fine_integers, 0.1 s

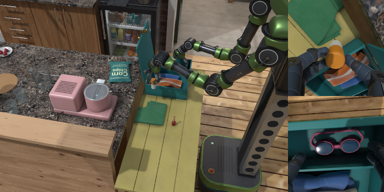R 522 -367 70, 0 -7 -100, -100 -2 0, 112, tips 0 -65 146, 12 64 147, -12 64 146. L 654 -12 214, 0 0 -100, 74 -67 0, 24, tips 0 21 145, 12 -21 146, -12 -19 146. Base. Camera 441 1347 1472, 14 -68 -72, -98 -20 -1
52201,-36740,7022,21994,-21649,785,11189,0,-6510,14567,1152,6387,14682,-1151,6391,14628,65366,-1234,21432,28668,12742,-20,2412,0,2132,14529,1152,-2083,14650,-1152,-1895,14600,0,0,0

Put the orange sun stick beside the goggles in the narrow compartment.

52166,-36711,10539,21931,-21778,642,11188,0,-6524,14565,1151,6424,14673,-1152,6428,14620,65379,-1241,21437,28667,12742,-20,895,0,1105,14218,1151,-1023,14288,-1151,-1185,14398,2,-9,-1
